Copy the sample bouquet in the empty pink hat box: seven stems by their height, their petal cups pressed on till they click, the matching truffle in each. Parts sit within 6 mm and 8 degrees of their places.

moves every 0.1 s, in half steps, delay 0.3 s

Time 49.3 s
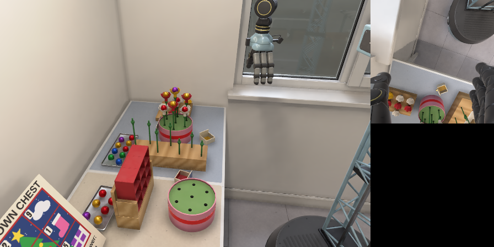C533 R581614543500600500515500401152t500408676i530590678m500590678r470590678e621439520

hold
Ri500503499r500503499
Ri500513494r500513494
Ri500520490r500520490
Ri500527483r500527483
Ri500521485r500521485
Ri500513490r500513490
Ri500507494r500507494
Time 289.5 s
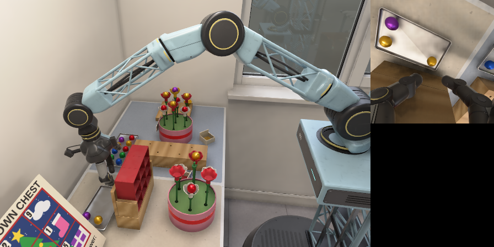C533 R436668427517598506481497598036t500469676i530625657m500528678r470624657e526547444

R500500500
hold
R500504500
R500516500
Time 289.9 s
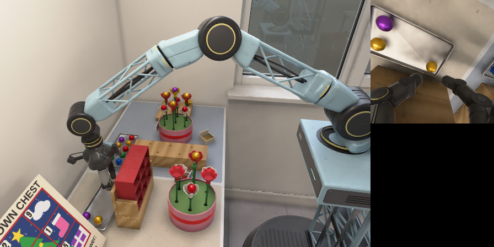C533 R436673428516598506481497598036t500469676i530625657m500528678r470624657e524550444

R500532498
R500542498
R500542500
R500534500
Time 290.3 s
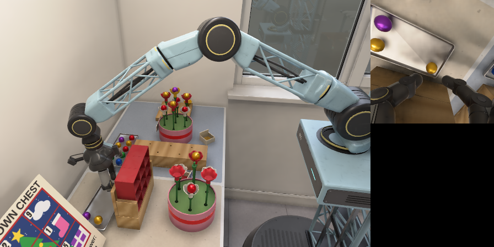C533 R436675428516598506481497598036t500469676i530625657m500528678r470624657e524550444

R502526500
R500514500
R500504500
Rm500501500
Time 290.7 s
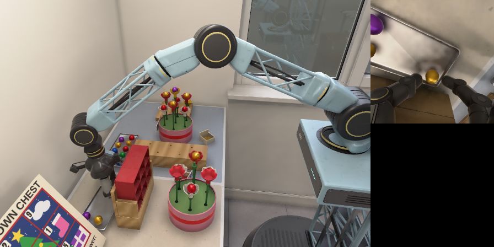C533 R436683428517598506481497598036t500469676i530625657m500528678r470624657e522555444

hold
Rt500502500m500498500
Rt500506500m500495500
Rt500509500m500491500
Rt500505500m500496500
Rt500505500m500496500
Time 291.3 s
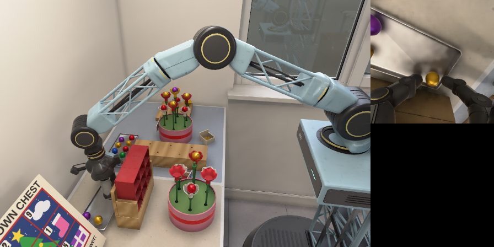C533 R436685428516598506481497598033t500470676i530625657m500527678r470624657e522556443

Rt500502499i500499501m500496499r500499501
Rt500503499i500496504m500494498r500493506
Ri500493506
R500492500t500504499i500493506m500493498r500492506
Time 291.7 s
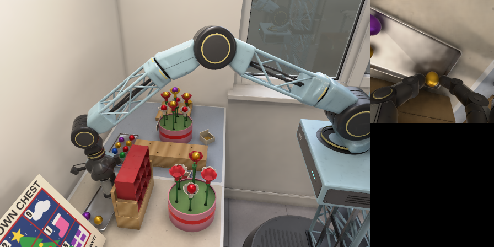C533 R436685428516598506481497598024t500476676i530625657m500522678r470624657e522556443

R500470500i500494505r500492506e508484510
R500440500r500492506
R500408500498500502500i500497502r500493505
R500386498
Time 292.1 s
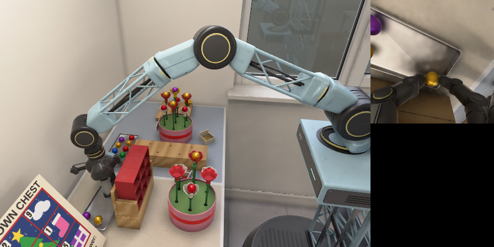C533 R436684427516598506481497598023t500475676i530618663m500521678r470616664e522556443

R496372496500500504500
R496370490500500504500i500497502
R506370480498500504500e542436499
R523374472498500504500i500496503r500499501e552430499
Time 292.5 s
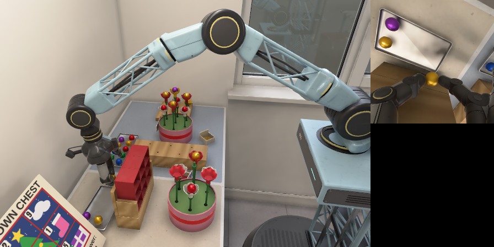C533 R436663427515599506481497598022t500475676i530614666m500521678r470608670e527546445

R547384469500500506500e566416495
R571398463500500506500e580408499
R591416464498498506500i500500499r500501499e590406506
R603432466498498504500e596410504
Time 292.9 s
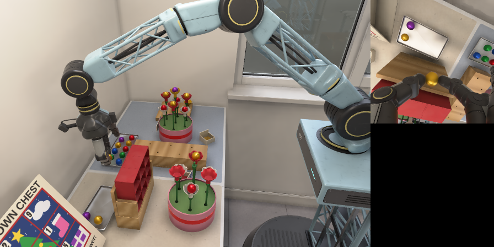C533 R438637423510599505481497598022t500475676i530610668m500521678r470608670e536531444

R611448466498500504500i500499500e600416498
R617458468498500504500i500496502r500499500e604422494
R623468468498500504500e610428490
R625474466498500504500r500497501e610436488
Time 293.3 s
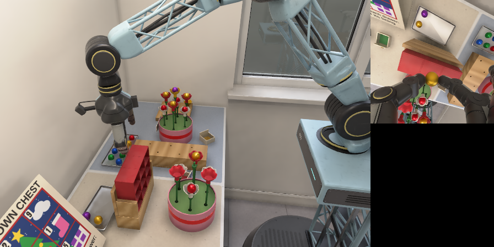C533 R458620415505600504480497598022t500475676i530609668m500521678r470608670e555511444

R621486466500500504500e604446486
R607498470500500504500
R574516479
R540528489
